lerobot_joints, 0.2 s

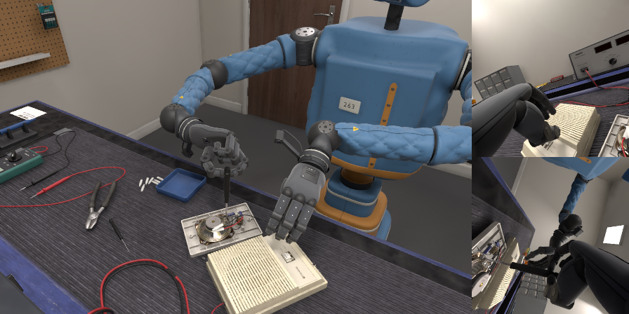R joints 80 43 -75 68 -18 54 23, 668 -155 146, 72 64 -28, -60 77 22, 0, tips 17 38 107, 25 60 109, 6 45 63, -14 43 56. L joints 89 8 -91 80 16 -78 108, 695 -20 96, 52 -16 -84, -82 -35 -45, 22, tips 17 -27 124, 25 -66 125, 6 -66 125, -14 -67 121. Torso joints 328. Camera 1105 159 548, -69 -46 -55, -55 83 0
{"right_j1.pos": 80.5, "right_j2.pos": 43.2, "right_j3.pos": -75.1, "right_j4.pos": 68.3, "right_j5.pos": -17.8, "right_j6.pos": 53.9, "right_j7.pos": 22.5, "right_grip.pos": 0, "right_thumb_x.pos": 17.4, "right_thumb_y.pos": 37.9, "right_thumb_z.pos": 107.4, "right_index_x.pos": 25.1, "right_index_y.pos": 59.8, "right_index_z.pos": 109.0, "right_middle_x.pos": 5.6, "right_middle_y.pos": 44.7, "right_middle_z.pos": 63.5, "right_ring_x.pos": -13.6, "right_ring_y.pos": 42.9, "right_ring_z.pos": 55.8, "left_j1.pos": 89.1, "left_j2.pos": 7.7, "left_j3.pos": -90.6, "left_j4.pos": 79.9, "left_j5.pos": 16.5, "left_j6.pos": -77.8, "left_j7.pos": 107.7, "left_grip.pos": 23, "left_thumb_x.pos": 16.7, "left_thumb_y.pos": -27.4, "left_thumb_z.pos": 123.7, "left_index_x.pos": 25.2, "left_index_y.pos": -66.0, "left_index_z.pos": 124.7, "left_middle_x.pos": 5.6, "left_middle_y.pos": -66.2, "left_middle_z.pos": 124.8, "left_ring_x.pos": -14.4, "left_ring_y.pos": -66.9, "left_ring_z.pos": 121.1, "t1.pos": 328.3}

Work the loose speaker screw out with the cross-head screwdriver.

{"right_j1.pos": 80.5, "right_j2.pos": 43.2, "right_j3.pos": -75.1, "right_j4.pos": 68.3, "right_j5.pos": -17.8, "right_j6.pos": 53.9, "right_j7.pos": 22.6, "right_grip.pos": 0, "right_thumb_x.pos": 18.9, "right_thumb_y.pos": 43.7, "right_thumb_z.pos": 104.6, "right_index_x.pos": 24.1, "right_index_y.pos": 54.6, "right_index_z.pos": 106.6, "right_middle_x.pos": 5.6, "right_middle_y.pos": 44.7, "right_middle_z.pos": 63.5, "right_ring_x.pos": -13.6, "right_ring_y.pos": 42.9, "right_ring_z.pos": 55.7, "left_j1.pos": 89.1, "left_j2.pos": 7.7, "left_j3.pos": -90.6, "left_j4.pos": 79.9, "left_j5.pos": 16.5, "left_j6.pos": -77.8, "left_j7.pos": 107.7, "left_grip.pos": 23, "left_thumb_x.pos": 17.0, "left_thumb_y.pos": -27.3, "left_thumb_z.pos": 124.2, "left_index_x.pos": 25.0, "left_index_y.pos": -66.3, "left_index_z.pos": 124.7, "left_middle_x.pos": 5.6, "left_middle_y.pos": -66.4, "left_middle_z.pos": 124.9, "left_ring_x.pos": -14.8, "left_ring_y.pos": -67.1, "left_ring_z.pos": 121.1, "t1.pos": 328.4}
